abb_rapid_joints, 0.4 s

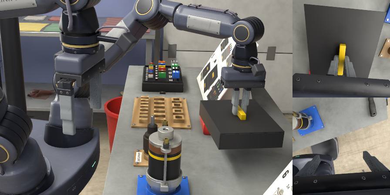R joints -8 -8 -6 89 -21 99 -1, 325 -329 291, 0 0 -100, 0 -100 0, 110. L joints -8 45 15 55 -29 87 -47, 590 133 149, 0 0 -100, -93 -36 0, 13. Torso joints 452. Base. Camera 617 -979 596, -24 90 -36, 96 27 2
T_ROB_R: MoveAbsJ [-7.8,-7.7,-5.7,88.6,-21.1,99.3,-1.2], vmax, fine, tool0;
T_ROB_R: g_MoveTo 110.0;
T_ROB_L: MoveAbsJ [-8.0,45.5,14.6,55.4,-29.4,87.4,-46.8], vmax, fine, tool0;
T_ROB_L: g_MoveTo 13.5;
Set_torso [451.6];
Set_base [0.0,0.0,0.0];

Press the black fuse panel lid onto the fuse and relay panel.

T_ROB_R: MoveAbsJ [-7.8,-7.6,-5.7,88.5,-21.1,99.2,-1.2], vmax, fine, tool0;
T_ROB_L: MoveAbsJ [-0.9,27.7,15.4,79.0,-26.6,80.7,-49.0], vmax, fine, tool0;
T_ROB_L: g_MoveTo 0.2;
